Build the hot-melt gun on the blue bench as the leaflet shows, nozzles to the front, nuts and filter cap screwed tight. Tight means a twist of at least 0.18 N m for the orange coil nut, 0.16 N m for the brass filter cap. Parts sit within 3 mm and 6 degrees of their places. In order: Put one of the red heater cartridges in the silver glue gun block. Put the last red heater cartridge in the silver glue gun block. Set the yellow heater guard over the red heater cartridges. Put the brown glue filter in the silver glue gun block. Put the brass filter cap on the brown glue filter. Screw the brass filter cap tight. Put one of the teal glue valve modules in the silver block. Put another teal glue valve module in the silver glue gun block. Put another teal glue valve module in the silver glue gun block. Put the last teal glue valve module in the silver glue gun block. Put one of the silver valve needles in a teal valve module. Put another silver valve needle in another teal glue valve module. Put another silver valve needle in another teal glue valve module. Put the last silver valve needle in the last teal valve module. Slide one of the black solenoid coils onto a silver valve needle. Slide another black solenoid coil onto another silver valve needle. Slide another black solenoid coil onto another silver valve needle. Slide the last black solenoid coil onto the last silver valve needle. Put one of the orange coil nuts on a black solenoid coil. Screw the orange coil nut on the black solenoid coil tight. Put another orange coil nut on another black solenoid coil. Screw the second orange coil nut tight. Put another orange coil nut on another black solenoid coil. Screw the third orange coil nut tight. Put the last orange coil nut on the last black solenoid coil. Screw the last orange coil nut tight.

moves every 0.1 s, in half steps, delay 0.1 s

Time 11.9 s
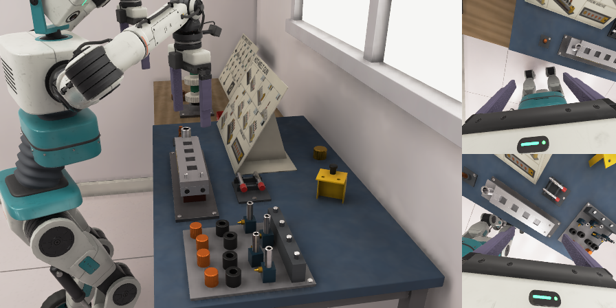C525 R476602518500600500555500416128e437556458 L427589606500600500555500417128e387540667

hold
E510500
E535500
E568500
E598500
E614500
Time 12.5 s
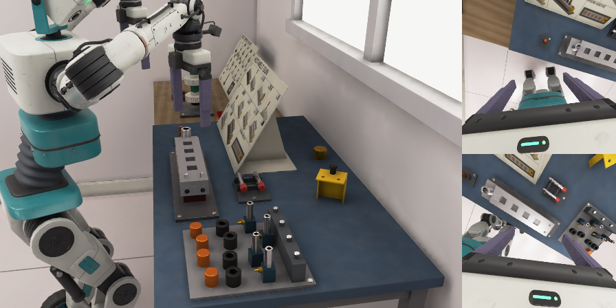C525 R476602518500600500555500416128e437556458 L427589606500600500555500417128e387540667

E612500
E592500
E559500
hold
hold
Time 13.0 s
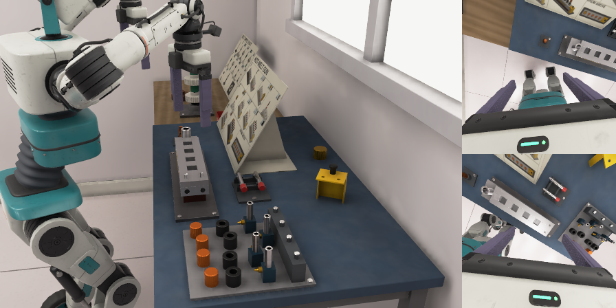C525 R476602518500600500555500416128e437556458 L427589606500600500555500417128e387540667

hold
hold
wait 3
B493500500
B481500500
B467500500
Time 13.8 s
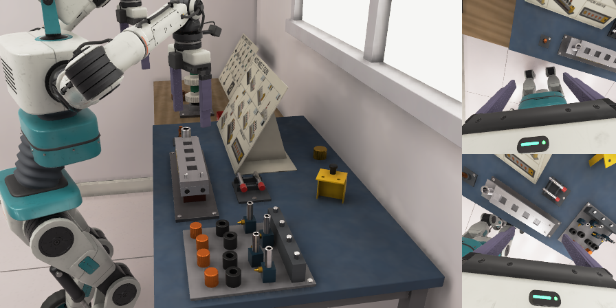C525 R476602518499600500555500416128e436556457 L427589606500600500555500417128e386540666

B455500500
B446500500
B442500499
B442500499
B445500500
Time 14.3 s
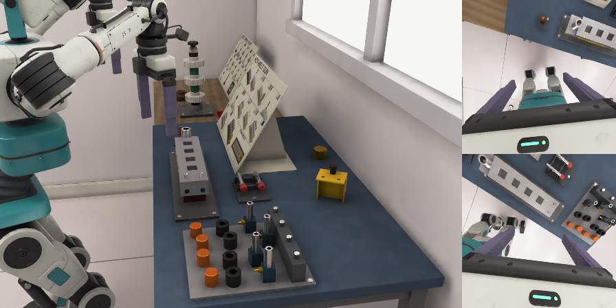C525 R454602504500600500555500416128e415556443 L405589591500600500555500417128e365540652

B453500500
B464500500
B476500500
B490500500
B499500495
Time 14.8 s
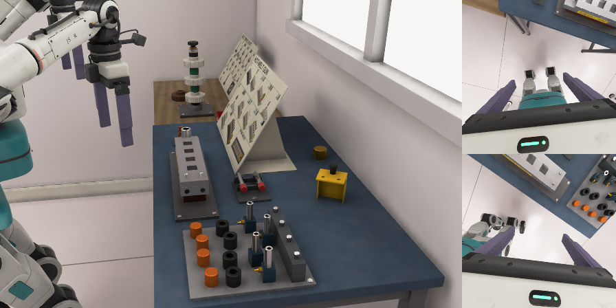C525 R434602490500600500555500416128e395556430 L385588578501600500555500417128e345540639

B502500486
B501500476
B500500466
R499500497 B499500457
L501500498 B499500449
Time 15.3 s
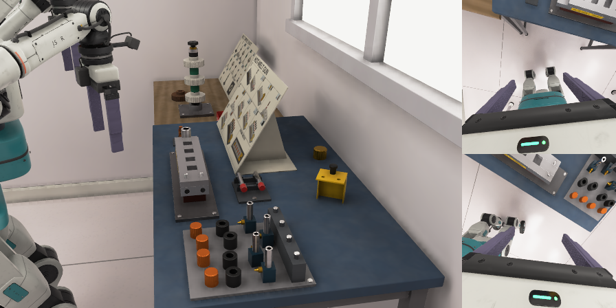C525 R430602483500600500549500413128e387556425 L388589574500600500549500413128e352540637

R499500498 L501500498 B499500441
B500500435
B500500430
B500500426
B500500423
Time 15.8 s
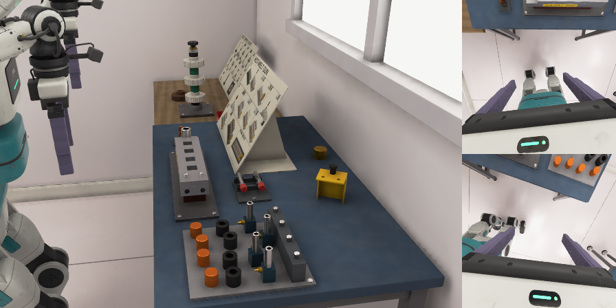C525 R414602458500600500527500404128e358557412 L394589557500600500527500404128e374540627

B500500422
B500500423
B500500425
B500500428
B500500432
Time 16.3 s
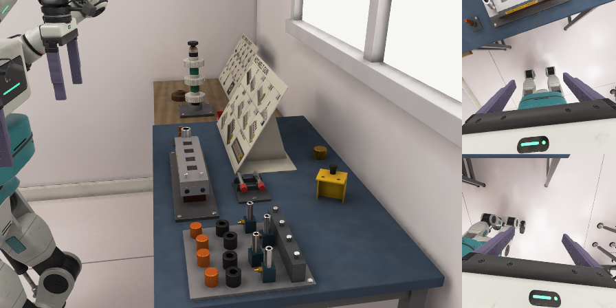C525 R386602434500600500497500400128e319557406 L396589534500600500498500400128e398540606

B500500438
L500500500 B500500445
B500500453
B500500461
B500500470
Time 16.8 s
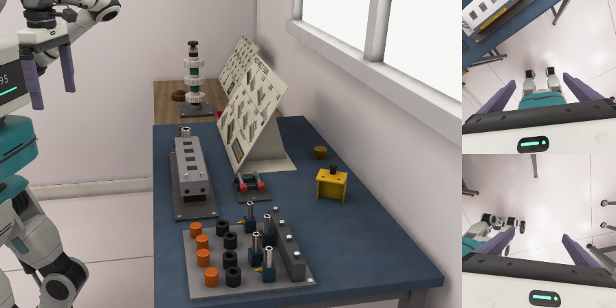C525 R360602421500600500474500403128e289557410 L392589516500600500475500403128e411540587

R501500502 L501500502 B500500480
R503500501 B500500491
R503500501 B503500503
B510500516
B519500528
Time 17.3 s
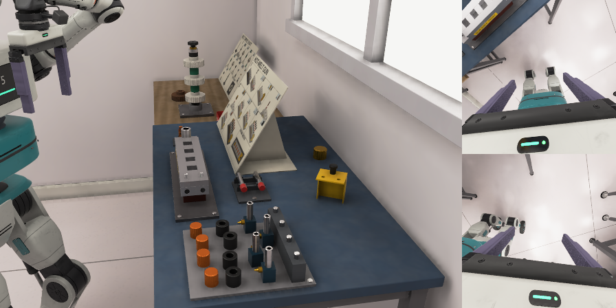C525 R353602419500600500469500405128e282556412 L391589512500600500469500405128e414540581

R504502500 B528501540
B535502551
R505500502 L504500503 B541502560
B545503566
B548503571
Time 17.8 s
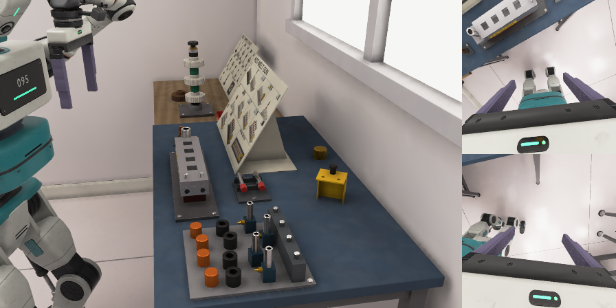C525 R389602423500600500485500401128e320556404 L411588521500600500485500401128e421540593

B549503573
B548503572
B546503568
B542503563
L498500500 B537502555
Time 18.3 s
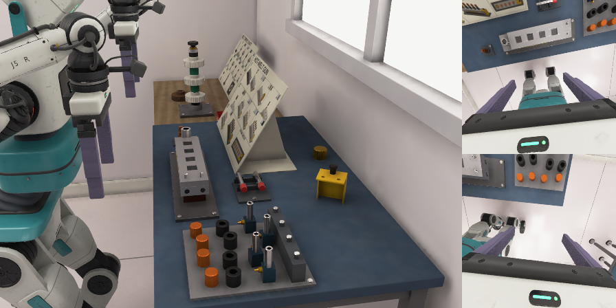C525 R445602441499600500513500401128e383556404 L439589541500600500513500401128e429540614

B530502545
B523501533
R496498498 B514500521
L498500498
R496500496
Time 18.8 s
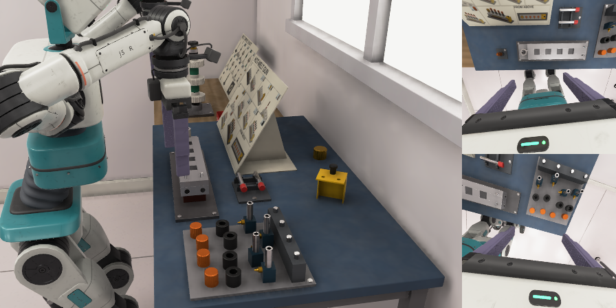C525 R473602459499600500528500404128e418556412 L452589557500600500528500404128e431540627

hold
hold
hold
hold
hold
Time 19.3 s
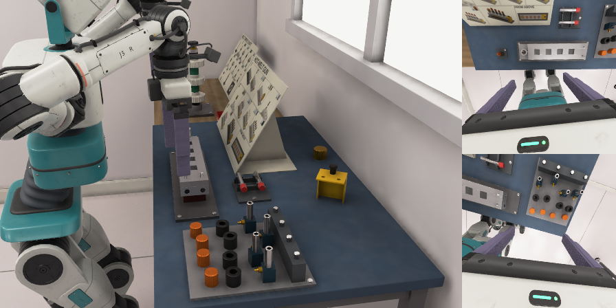C525 R473602458500600500528500404128e418556412 L452589557500600500528500404128e431540626

hold
R500502500500502500500
R502504500504506500500
R506508502508514501500e504520494
R508514505510520501500e509532491
R510518507512526503500e509538489
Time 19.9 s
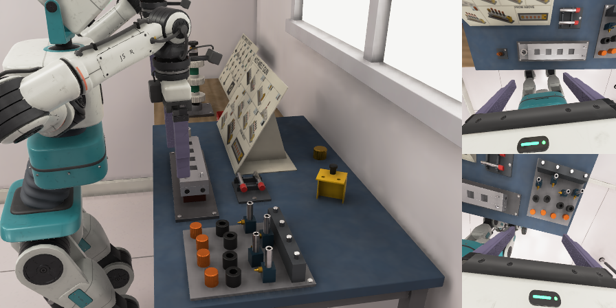C525 R473603458499600503523503403128e418558411 L452589557500600500529500404128e431540626

R513522513516532505500e517544491
R516526521517534507500e525554492
R520528528517536509500e531558494
R521528536517538511500e540556501
R524528546517540515500e548556506
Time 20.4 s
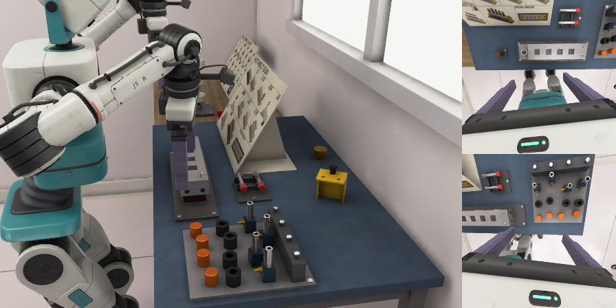C525 R477609463497598519492518402128e424572409 L452589557500600500529500404128e431540626

R528526556515540517500e559554515
R527522564511538519500e566548523 Le500500502
R526516572505534518500e574536530
R526510578501534518500e577520538
R524508580495534518500e577506544
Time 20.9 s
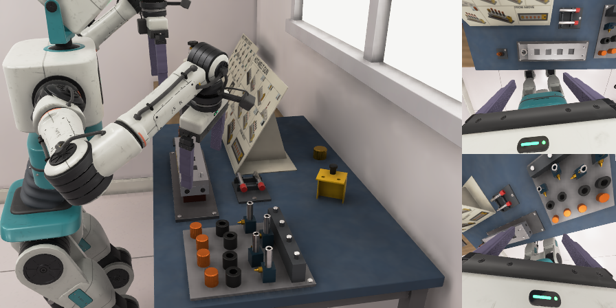C525 R485616479490594531454524415128e441586414 L452589556500600500528500404128e431540626

R522502578491532515500e572496548
R518496576487530511500e570486554
R517492570483530507500e564476553
R515490561480530502500e554464554 Le498500500
R514488553478530498500e546456554
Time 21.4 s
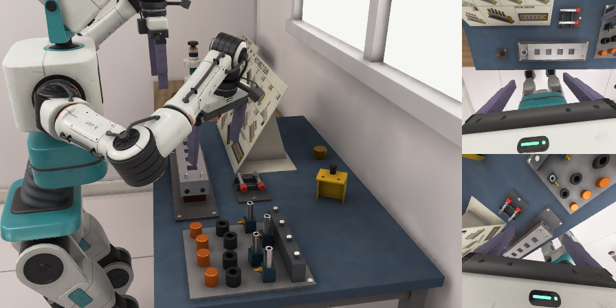C525 R490616501486596524427507431128e461584429 L452589557500600500529500404128e431540626

R513486545480528494500e536458549
R511486537481526492500e527458542
R512488527483524491500e519458538
R510488521485520491500e513460533
R509490517489516493500e508466525
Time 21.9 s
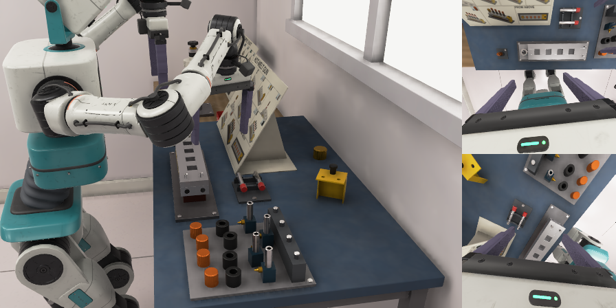C525 R494612512495600507412499453128e471572442 L452589557500600500529500404128e431540626

R507492511492512493500
R504496504496508496500
R502498502498502498500
hold
hold
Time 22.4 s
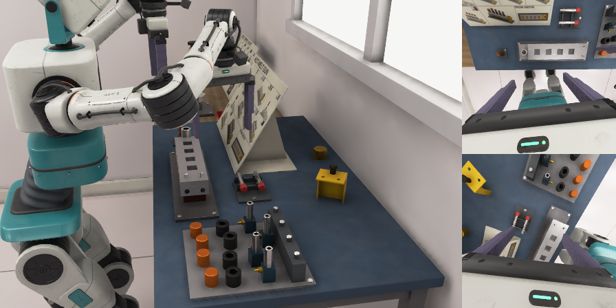C525 R496611515500600500408500462128e473566447 L452589557500600500529500404128e431540626

R506510500500506500477e498496498 L505496510
R514524501500512500460e498498498 L514496523500500500473
R524550504500516500460e502512498 L527510544500498500500e484500531
R532574506500518500460 L539528563500498500460e480508545
R536590507502520500500 L546540574500498500460e488526551
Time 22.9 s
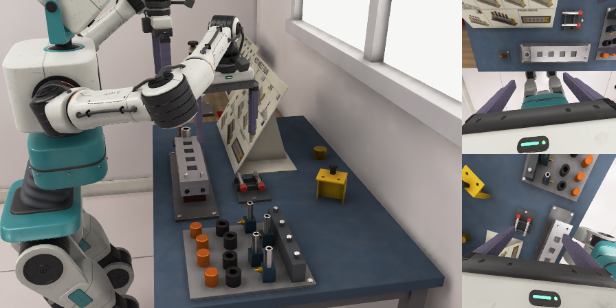C525 R499617515500600500405500469128e473567447 L455589562500600500529500404127e429540630

R536598505502520498460 L548548578500498500460
R534596505500516498460 L548554578500498500460
R528586504500510500460 L546556576502498500460
R518562503500506500460 L543558570
R510538501500502498460 L536556557500498500500
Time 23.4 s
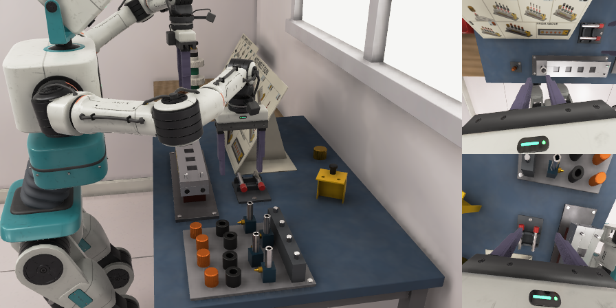C525 R508642517499600500401499485088e476577449 L468603583500600500531500405027e427551644

R504518500502500498465 L523542538
L513528519
L504514506502500498500
hold
hold
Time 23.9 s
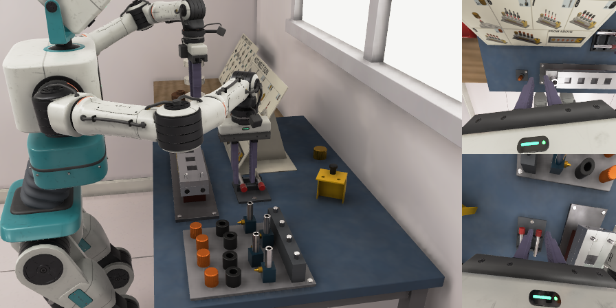C525 R509647517500600501401500485032e476580449 L474613592499600500531500405026e426558649

R500514500498500500500
R500530500
R500538500e500508500
R500534500500500500468 Le498494500
R500518500
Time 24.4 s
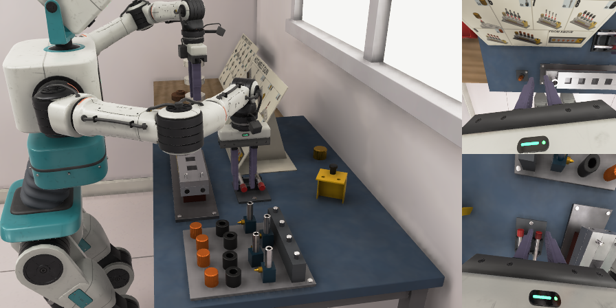C525 R509653517500600500401500485032e476581450 L474613592500600500532500405026e426558649

hold
hold
hold
hold
R500498500
R500486498
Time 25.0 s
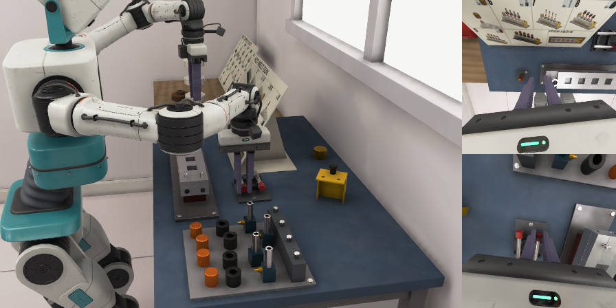C525 R509655517500600500401500485016e476582450 L473613592500600500532500405026e426557649

R496470496
R483454481
R469440461 L500500500
R455434440
R443434427
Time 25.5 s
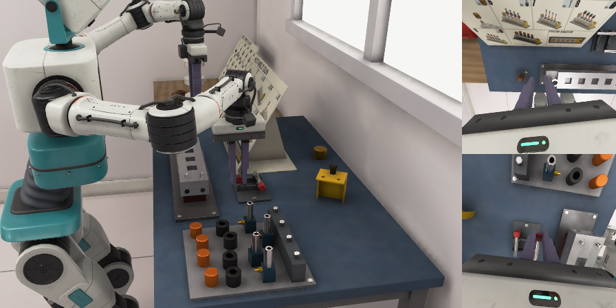C525 R504644511501600500401501485016e473578444 L474613592500600500532500405026e426557649

R436438421
R432446414
R431464410
R429484410
R436522419
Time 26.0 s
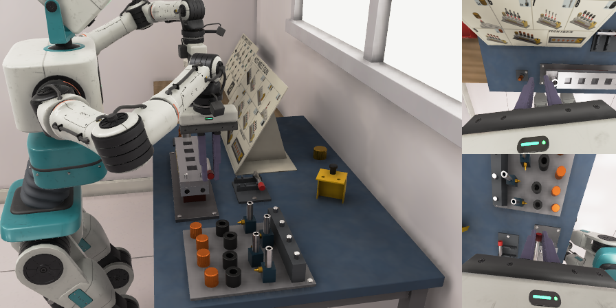C525 R486630488501600500401501485016e455577423 L474613592500600500532500405026e426557649

R447558434
R465574459
R485570483
R494550504
R497526516
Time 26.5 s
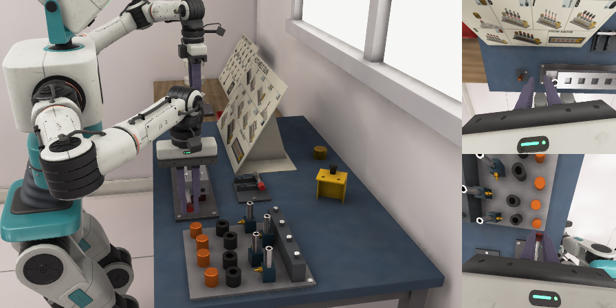C525 R476645475500600499401500485016e437582412 L474613592500600500532500405026e426557649

R499510514
hold
hold
hold
hold
R500500506
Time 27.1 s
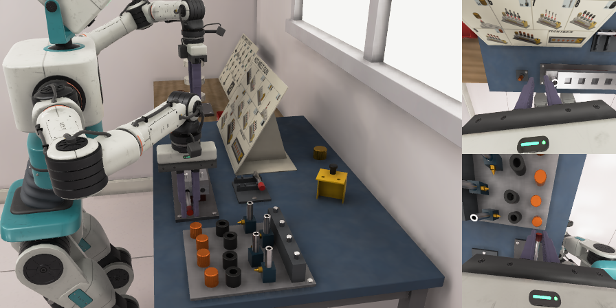C525 R476648477500600500401500485016e438583413 L474613592500600500532500405026e426557649

R499500510502500500500
R499500514
R499498518
R496498526
R495500534
